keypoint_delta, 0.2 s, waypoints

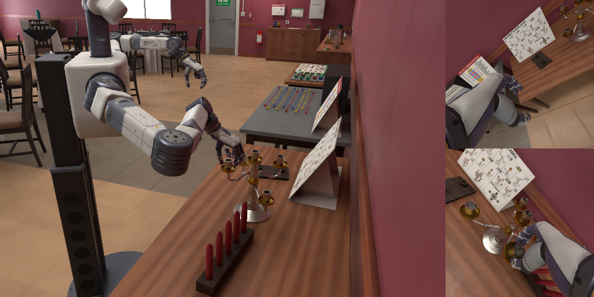R 31 536 1113, -1 100 0, 100 1 -3, 36, tips 14 21 125, 24 71 126, 6 72 125, -10 40 65, -22 39 58. L -134 396 1699, 0 100 0, -97 0 24, 55, tips 15 -12 125, 24 -82 125, 6 -82 126, -10 -40 66, -21 -39 59. Base. Camera 769, 1 40 92, 100 -2 0

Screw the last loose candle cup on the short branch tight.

R499499498508501485494500519t500500500i500500499m500500500r500500500l500500502 L500500499495499502504499500t500500500r500500500l500500499 B500500500
